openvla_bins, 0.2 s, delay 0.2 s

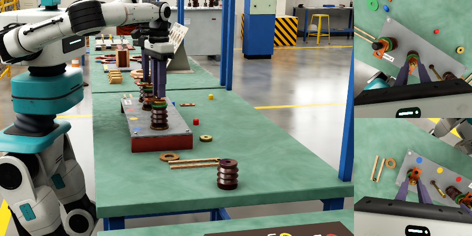R -59 -84 1520, 0 96 29, -45 -26 85, 28. L -102 -150 1746, -1 96 28, 77 19 -61, 28. Base. Camera 532, 0 -96 -28

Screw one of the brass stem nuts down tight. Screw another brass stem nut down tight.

128 128 128 128 128 128 1 128 128 128 128 126 127 4 128 128 128
